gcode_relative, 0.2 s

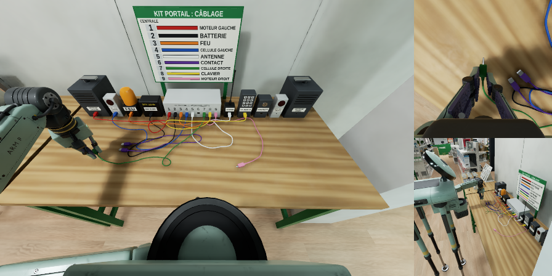R 540 446 53, 7 7 -100, 72 -70 0, 14. Base. Head 0 50. Camera 232 0 504, 64 0 -77, 0 -100 0

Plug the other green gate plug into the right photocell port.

G91 G1 X-28.7 Y-30.0 Z8.6 A-0.3 B-0.2 C-2.7 S0.0
